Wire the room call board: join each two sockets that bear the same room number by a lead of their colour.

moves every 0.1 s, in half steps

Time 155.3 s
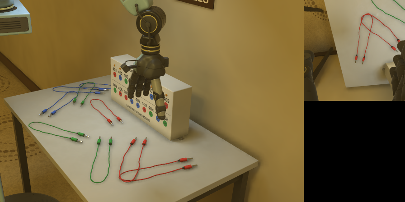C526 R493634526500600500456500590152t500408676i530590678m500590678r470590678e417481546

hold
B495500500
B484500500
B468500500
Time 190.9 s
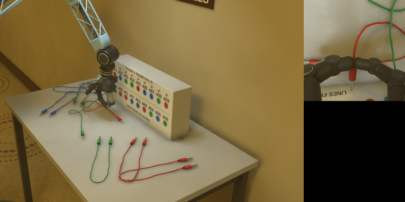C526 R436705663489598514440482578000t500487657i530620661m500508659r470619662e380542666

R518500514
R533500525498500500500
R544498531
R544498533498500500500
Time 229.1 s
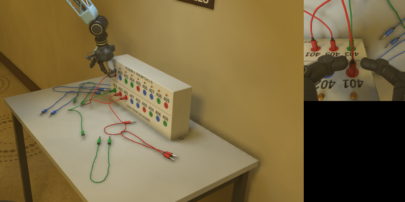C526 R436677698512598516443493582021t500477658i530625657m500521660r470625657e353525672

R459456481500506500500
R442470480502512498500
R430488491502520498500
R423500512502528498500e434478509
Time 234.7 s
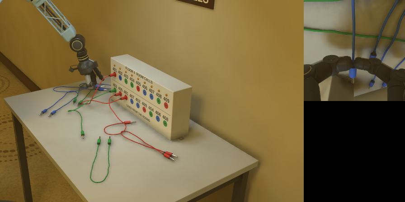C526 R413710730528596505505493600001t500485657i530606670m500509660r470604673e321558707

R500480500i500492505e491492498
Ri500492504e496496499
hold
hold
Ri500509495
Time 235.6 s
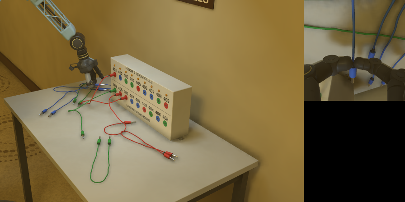C526 R413709730528596505505494600001t500485657i530608669m500509660r470604673e320556707

Ri500508494
Ri500508494
Ri500508494
hold
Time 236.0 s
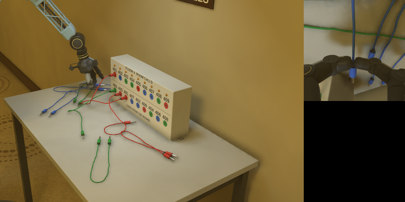C526 R413709730528596505505494600001t500485657i530618662m500509660r470604673e320556707

hold
R499490496
R496478491500498500500
R491458479500496500500
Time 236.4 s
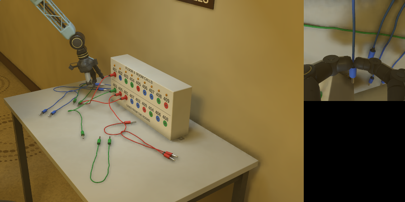C526 R413707730528596505504494600001t500485657i530621660m500509660r470604673e319555706

R488440468500494502500e496436466
R488420458500492502500e499414451
R489408445500492502500
R495408431502488502500
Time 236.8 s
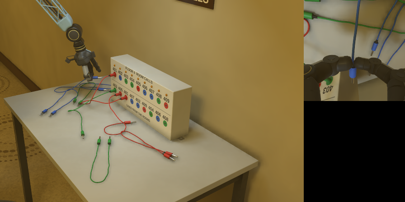C526 R411692722527596507499493600001t500485657i530621660m500509660r470604673e319539697

R501414422503486503500
R514428411501484504500
R525440402501482504500
R534460398501480504500e563440418
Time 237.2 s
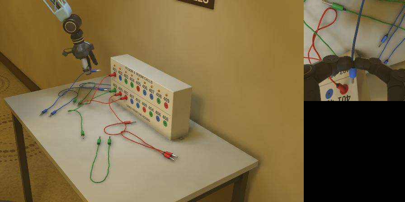C526 R412677705525596512488491599001t500485657i530621660m500509660r470604673e326520680

R543474394503480503500e558464439
R549488392501480506500e550490468
R552496396501478504500e553498473
R554500395501478504500e568498464
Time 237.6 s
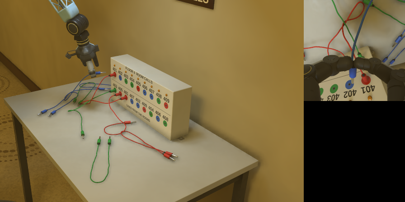C526 R421674684520596517474489596001t500485657i530621660m500509660r470604673e338515669

R555500393503480503500e577496451
R553500393503480505500
R554504395501478506500
R557514399501478504500
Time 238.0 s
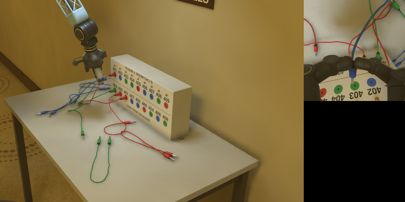C526 R430674666516597521462486591001t500485657i530621660m500509660r470604673e353515660

R560526402501480504500
R560548414501480504500
R558566429501480504500
R554584451501482504500
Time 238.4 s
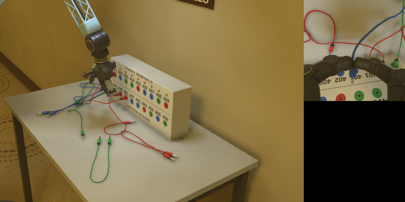C526 R444683646509597524448484584001t500485657i530621660m500509660r470604673e372524653

R549592464502486502500
R541588480502490502500
R531574491500492500500
R518552500
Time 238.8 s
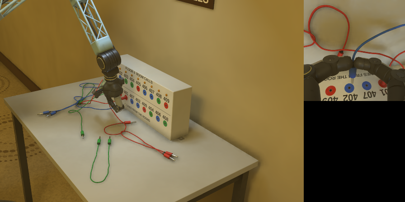C526 R452700641505597525441483579001t500485657i530621660m500509660r470604673e388539652

R511534502500498498500
hold
R502504500
hold
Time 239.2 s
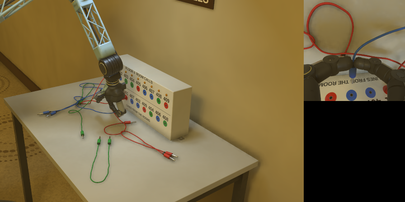C526 R454704641505597525440483578001t500485657i530621660m500509660r470604673e391543652

hold
R510498506
R518498514
R531498528500502502500
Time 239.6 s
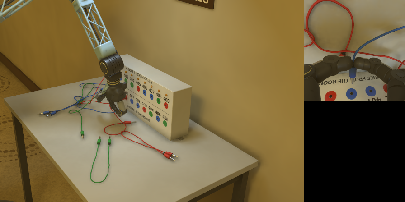C526 R455704641506597525440483578001t500485657i530621660m500509660r470604673e391543653

R541500536498504502500
R543500537
R538500532
R529498520
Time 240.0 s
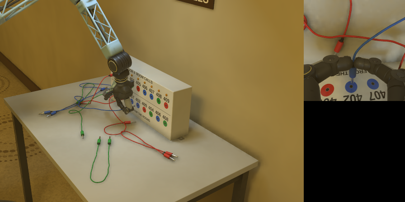C526 R462704648505597524442483580001t500485657i530621660m500509660r470604673e391548657

R522500514
R515500513
R516498515
R517498512i500505495
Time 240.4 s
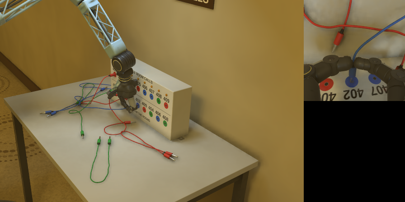C526 R467704651505597524442483579001t500485658i530621660m500509660r470604673e392550658

R517502512
R520500514
R520500516i500501499
R521500518502502498500i500499501
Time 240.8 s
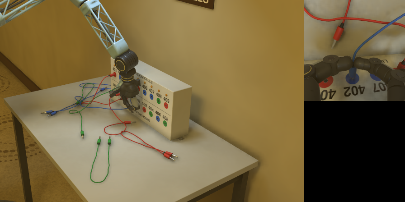C526 R470704653504597525442482580001t500485658i530626655m500509660r470604673e392552659

R525498519r500504498
R525498519
R523498519
R521496520r500503498
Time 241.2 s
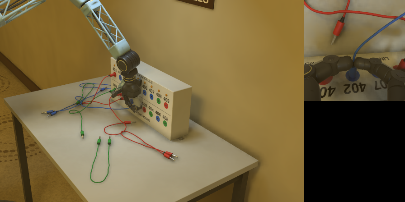C526 R472704655505597525440482578001t500485658i530624657m500509660r470606672e393554659

R516496517r500505497
R506496507r500506496
R496496501
R494496499r500503498
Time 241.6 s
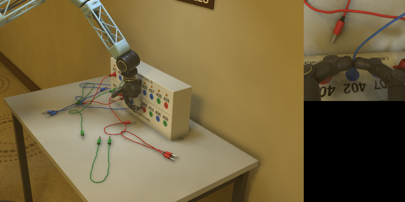C526 R472704655506596526440483578001t500485658i530624657m500509660r470607671e393553659

hold
R498498500
Rr500503498
hold
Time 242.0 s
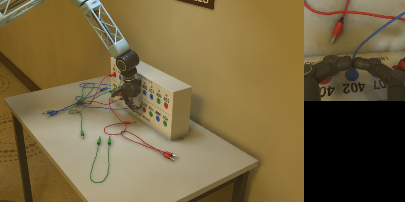C526 R471704655506597525441483579001t500485658i530624657m500509660r470607671e393552659

Rt500499499m500506500r500523481
Rt500495500m500511500r500522482
Rt500491500m500516500r500521481
Rt500491500m500510500r500511489
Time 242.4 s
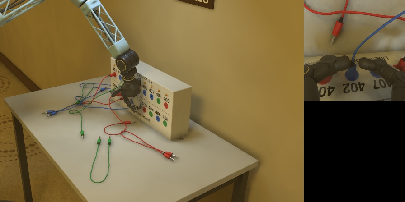C526 R471704655506597525442483580013t500481658i530624657m500518660r470627655e392552659

Rt500496500m500503500r500503496
Rr500498501
R498494498r500495505
R495486497r500495505
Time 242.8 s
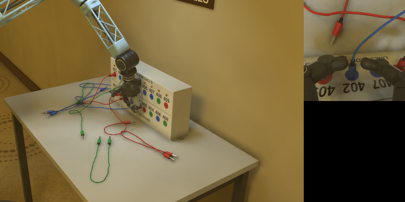C526 R471704655506597525442483580021t500477658i530624657m500521660r470627654e392552659

R490468490r500498503
R479448480
R464432461
R447424440
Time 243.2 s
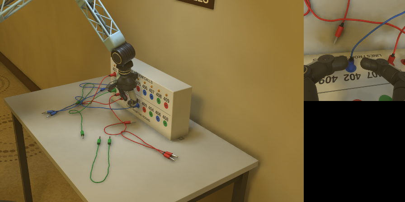C526 R466693649506597525442483580020t500477658i530624657m500521660r470625657e388544658

R437424424
R435422414500502502500
R441424405498508502500
R452428398498518500500
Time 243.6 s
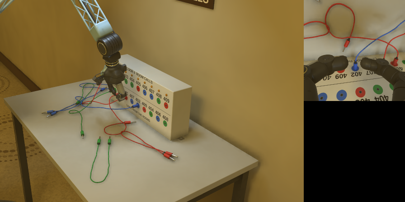C526 R454678632507597525445483582020t500477658i530624657m500521660r470625657e379527649

R473440393498530498500
R500454391498542498500
R525470396498552498500
R546486405495558497500
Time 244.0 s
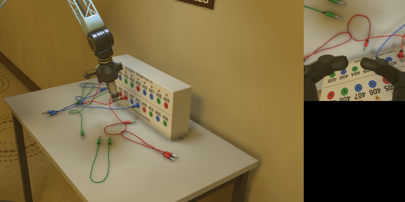C526 R453669614515596522467484593020t500477658i530624657m500521660r470625657e376520642

R558496413495560495500
R563500418493562495500
R565500417493562495500
R566500419493562495500
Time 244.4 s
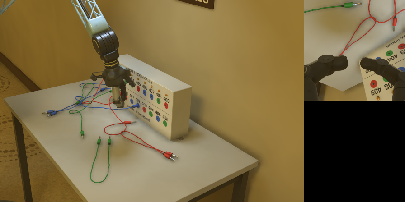C526 R465669596524597510509488599020t500477658i530624657m500521660r470625657e381526644

R564502420493562495500
R563502418493562497500
R570510422493560497500
R578526431493558497500
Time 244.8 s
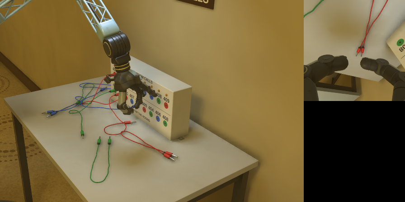C526 R480670578526596494553491584020t500477658i530624657m500521660r470625657e390539648

R585550450493550497500e565610516
R590572471494538499500e565618508
R588588492496526499500
R582600510498516498500
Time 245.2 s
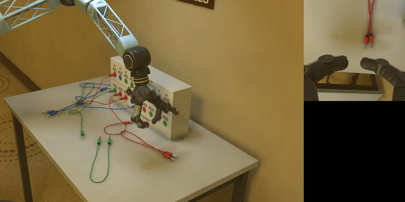C526 R498684572522596485573494568020t500477658i530624657m500521660r470625657e403562650

R571596523
R559584525
R544562521
R528542514
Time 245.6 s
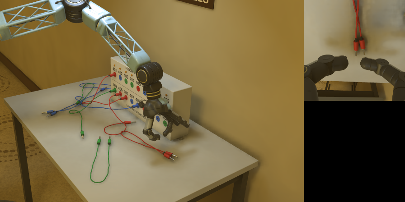C526 R509699576522596484574494567020t500477658i530624657m500521660r470625657e410580649

R514524509
hold
hold
R500498502500500500500
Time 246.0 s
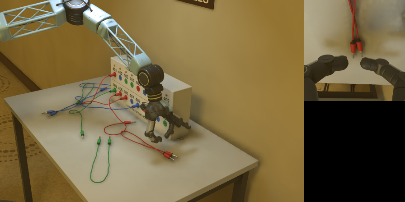C526 R510701577523596484574494567020t500477658i530624657m500521660r470625657e411582649

hold
hold
R500504500502502498500
R502508502502506498500
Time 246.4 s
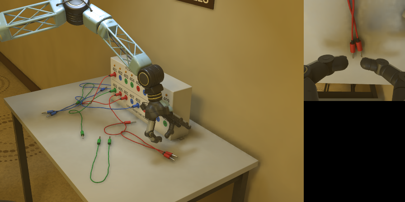C526 R510701577523596484575493566020t500477658i530624657m500521660r470625657e411582649

R505516505503514495500
R508524508506520492500
R510534510508526488500
R510538510509530486500
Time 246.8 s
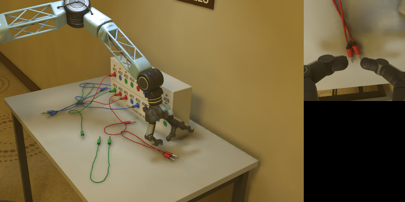C526 R512706578526595484582487556020t500477658i530624657m500521660r470625657e412586649

R511542512507530486500
R510542510506526488500
R506544507504516491500
R503546503503508495500
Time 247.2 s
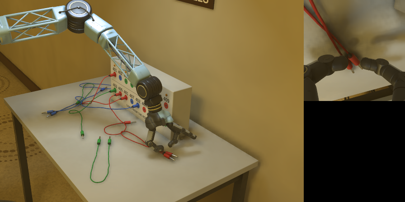C526 R514716580531594483589478540020t500477658i530624657m500521660r470625657e412592651

R498534498
R492522494
R480508484
R465506473e502476489
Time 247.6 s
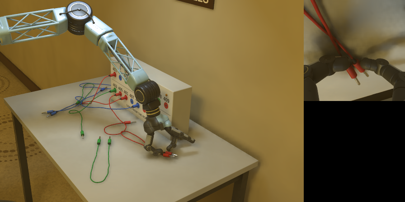C526 R512719579531594483589478539018t500479656i530624657m500521660r470625657e413594650

R453504466e501468487
R448504461e501464485
R446504461500500500500t500496503
R451502464t500495503
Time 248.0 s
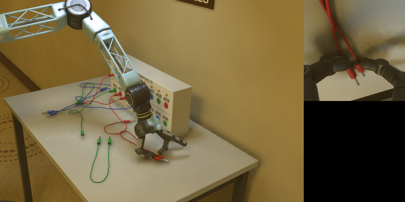C526 R502719572531594484589477539017t500480656i530624657m500521660r470625657e413587647

R463496472t500495504
R478488483t500494504
R495472495498496502500
R508460506499492504500
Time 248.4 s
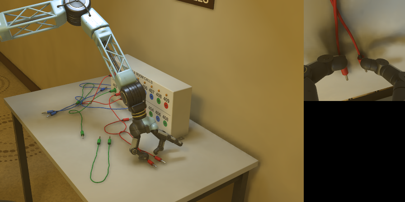C526 R498715569531594484589478541022t500475660i530624657m500521660r470625657e412582646

R523460519500484508500t500500499
R535470527499478513500t500502498
R544476533498472517500
R547476536498470517500t500502499
